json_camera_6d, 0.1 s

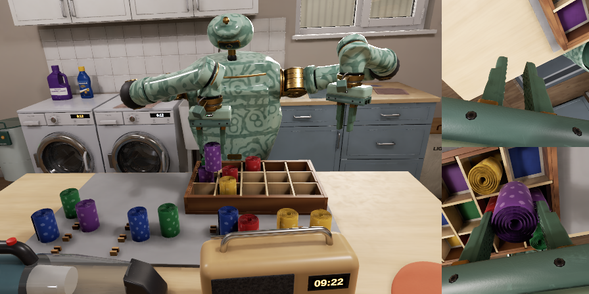R -25 5 870, 4 93 38, -100 1 8, 49. L 364 -61 896, 4 93 37, -66 -25 70, 20. Base. Camera 504, -4 -93 -37
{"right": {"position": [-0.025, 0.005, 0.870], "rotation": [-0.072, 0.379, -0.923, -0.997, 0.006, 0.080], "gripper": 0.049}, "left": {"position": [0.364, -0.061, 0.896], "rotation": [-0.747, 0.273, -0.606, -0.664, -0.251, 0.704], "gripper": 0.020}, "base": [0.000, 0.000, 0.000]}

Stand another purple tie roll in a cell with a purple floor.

{"right": {"position": [0.027, 0.005, 0.851], "rotation": [-0.071, 0.372, -0.925, -0.997, 0.012, 0.081], "gripper": 0.043}, "left": {"position": [0.364, -0.061, 0.897], "rotation": [-0.747, 0.272, -0.607, -0.664, -0.252, 0.704], "gripper": 0.020}, "base": [0.000, 0.000, 0.000]}
